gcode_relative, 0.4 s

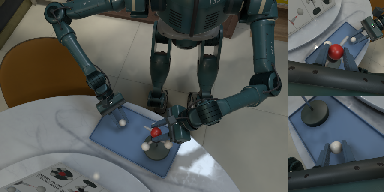R 455 -251 46, 52 48 -70, 65 -76 -4, 29. L 535 -99 196, 14 -73 -67, -98 -18 0, 36. Base. Camera 787 -62 967, -45 -11 -89, -12 99 -6

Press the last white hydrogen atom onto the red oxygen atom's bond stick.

T1 G91 G1 X-33.6 Y25.6 Z61.1 A14.4 B-1.4 C-3.9 S0.0
T2 G91 G1 X0.0 Y0.0 Z0.0 A0.0 B0.0 C0.0 S0.7
